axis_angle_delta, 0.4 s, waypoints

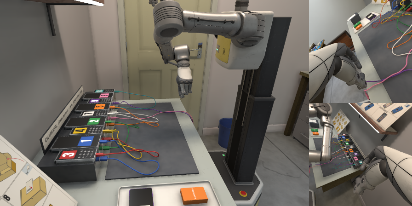R 477 -170 519, -13 12 -98, 72 69 -1, 12, tips 16 31 122, 18 71 124, 7 47 80, -11 44 71. L 369 200 105, 2 4 -100, 10 -99 -4, 4, tips 17 -36 122, 19 -66 124, 7 -47 80, -11 -43 71. Base. Camera 516 1117 487, -1 -91 -41, -100 1 0

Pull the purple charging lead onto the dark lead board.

right position: 0.0 0.0 0.0; gripper: 1.2; thumb: 0.0 -0.1 0.0; index: 0.0 0.0 0.0; middle: 0.0 0.0 0.0; ring: 0.0 0.0 -0.1
left position: -2.3 -1.9 -8.4; rotation: 0.10 0.99 0.07 1.3; gripper: 0.4; thumb: 0.1 0.0 0.0; index: 0.0 0.1 -0.1; middle: 0.0 0.0 0.0; ring: 0.0 0.0 0.0
base: 0.0 0.0 0.0
